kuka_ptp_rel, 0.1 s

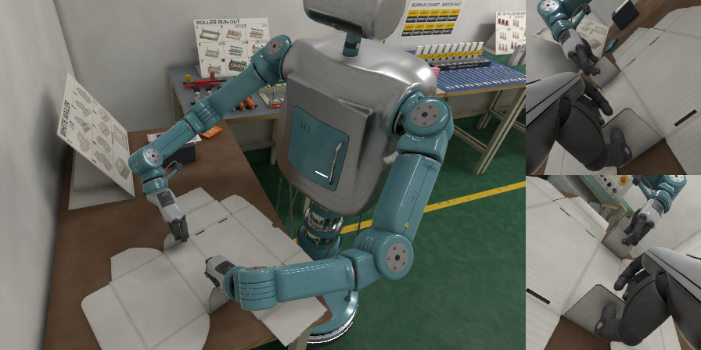R joints 53 24 -46 71 87 -68 -63, 532 -89 50, 2 18 -98, 9 98 18, 13, tips 17 28 105, 17 70 108, 6 44 74. L joints 49 21 -35 69 81 -77 -68, 529 104 50, 0 -18 -98, -4 98 -18, 13, tips 17 -28 105, 17 -70 107, 6 -43 74. Torso joints 312. Base. Camera 789 501 766, -53 -58 -62, -77 64 7

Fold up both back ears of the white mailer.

R: PTP_REL {A1 -1.40, A2 -0.37, A3 0.31, A4 0.96, A5 -1.73, A6 3.29, A7 3.01}
R: GRIP(17.0)
R: SET_thumb({thumb_x 0.7, thumb_y -1.0, thumb_z 0.5})
L: PTP_REL {A1 0.01, A2 -1.20, A3 -0.03, A4 -1.50, A5 0.32, A6 0.51, A7 -1.05}
L: GRIP(17.6)
L: SET_thumb({thumb_x -0.1, thumb_y 1.6, thumb_z 1.5})
